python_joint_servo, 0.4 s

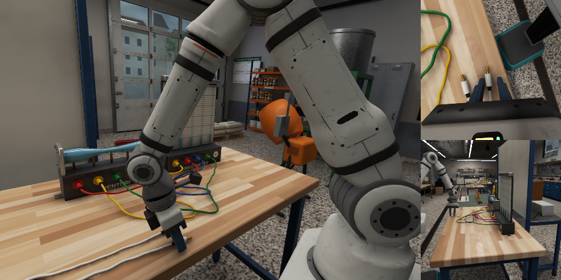R joints -27 29 125 -18 42 157, 406 128 865, -13 -30 -95, -91 41 0, 28. Torso joints 490. Camera 93 450 1237, 57 -78 -25, -80 -60 6
arm.servo_j([-0.477, 0.505, 2.182, -0.306, 0.741, 2.732])
arm.gripper.move(0.028)
torso.move(0.490)

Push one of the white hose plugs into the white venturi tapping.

arm.servo_j([-0.473, 0.509, 2.183, -0.307, 0.734, 2.730])
arm.gripper.move(0.000)
